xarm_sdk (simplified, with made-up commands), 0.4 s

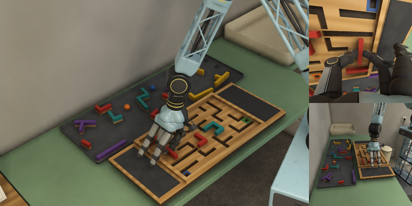R 598 11 68, 10 17 -98, 33 92 20, 9, tips 0 -18 176, 30 101 174, 0 14 178, -30 106 172. Base. Camera -21 1083 1231, 42 -67 -61, -88 -48 -7
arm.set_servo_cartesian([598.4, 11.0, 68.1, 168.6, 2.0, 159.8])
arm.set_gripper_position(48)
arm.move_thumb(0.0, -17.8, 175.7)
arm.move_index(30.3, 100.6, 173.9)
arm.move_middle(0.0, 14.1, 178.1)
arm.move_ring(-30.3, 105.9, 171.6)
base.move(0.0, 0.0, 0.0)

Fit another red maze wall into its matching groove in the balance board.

arm.set_servo_cartesian([599.7, 13.9, 65.3, 175.2, -0.2, 159.9])
arm.set_gripper_position(57)
arm.move_thumb(0.0, -18.8, 175.7)
arm.move_index(30.3, 101.1, 173.3)
arm.move_middle(0.0, 15.2, 178.1)
arm.move_ring(-30.3, 105.5, 171.9)
